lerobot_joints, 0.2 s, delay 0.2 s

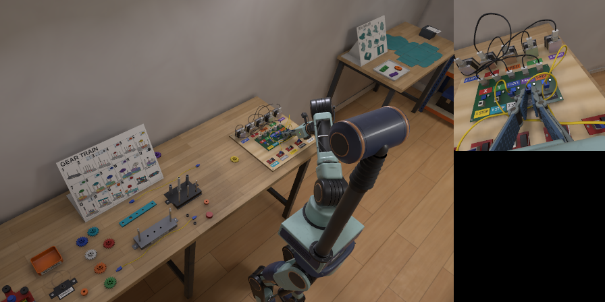R joints 36 62 -24 88 101 50 -129, 563 -422 49, 71 3 -71, 4 -100 0, 11. Torso joints 393. Base. Camera -280 912 1384, 49 -51 -71, -64 -76 9
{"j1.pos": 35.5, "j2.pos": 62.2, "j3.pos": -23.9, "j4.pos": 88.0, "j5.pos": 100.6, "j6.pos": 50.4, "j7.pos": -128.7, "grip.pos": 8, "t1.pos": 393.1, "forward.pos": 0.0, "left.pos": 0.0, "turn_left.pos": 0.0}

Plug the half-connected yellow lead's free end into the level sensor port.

{"j1.pos": 35.5, "j2.pos": 62.4, "j3.pos": -23.9, "j4.pos": 87.8, "j5.pos": 100.6, "j6.pos": 50.3, "j7.pos": -128.6, "grip.pos": 19, "t1.pos": 393.5, "forward.pos": -0.1, "left.pos": 0.0, "turn_left.pos": 0.0}
